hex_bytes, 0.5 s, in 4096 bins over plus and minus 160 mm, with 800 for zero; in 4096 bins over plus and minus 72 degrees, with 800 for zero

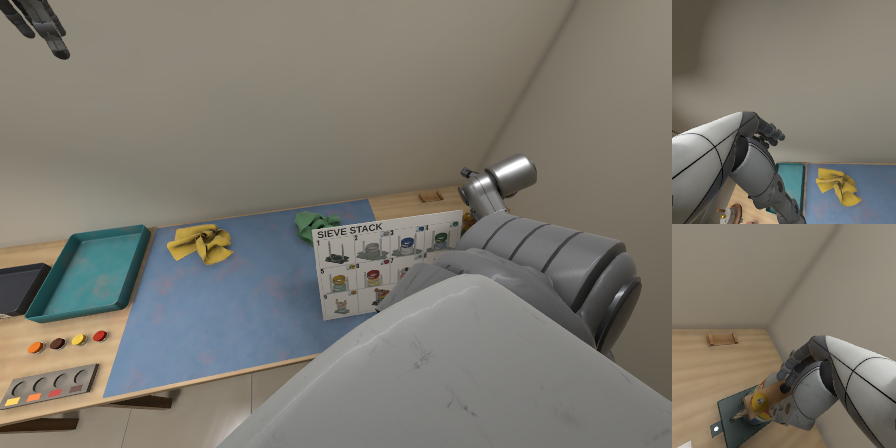R 441 565 509, 0 100 0, 67 0 74, 35, tips 14 25 134, 25 76 136, 6 76 135, -12 77 131. L -396 113 427, 0 100 0, 69 0 -73, 104, tips 9 10 133, 25 -112 135, 6 -113 135, -11 -113 131. Base. Head -43 52. Camera 782, 0 79 62, 100 0 0

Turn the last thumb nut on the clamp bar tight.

56DB2F8017FE7FF605A758008008008008008008008008008008008008008047FE800800800000800800800800800800800800800800800800800800800800800
